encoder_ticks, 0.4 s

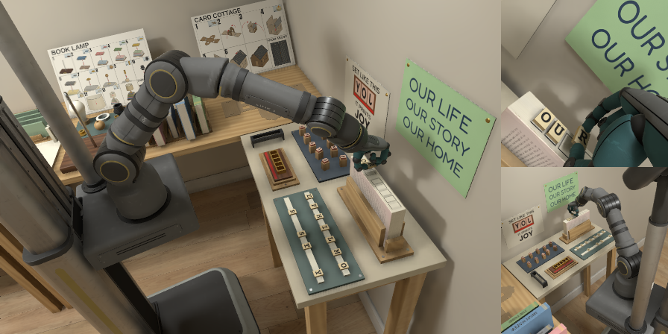R joints 21 38 -15 77 42 34 -48, 589 -255 156, 5 -1 -100, 98 -17 5, 8, tips 15 24 90, 16 52 92, 5 38 53. Torso joints 524. Base. Camera 183 -730 713, 19 74 -65, 92 -37 -15
2282,2481,1873,2921,2523,2435,1497,8,15,24,90,16,52,92,5,38,53,524,0,0,2048

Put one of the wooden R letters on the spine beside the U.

2298,2493,1896,2936,2544,2405,1465,0,15,28,89,16,48,90,5,38,52,524,0,0,2048
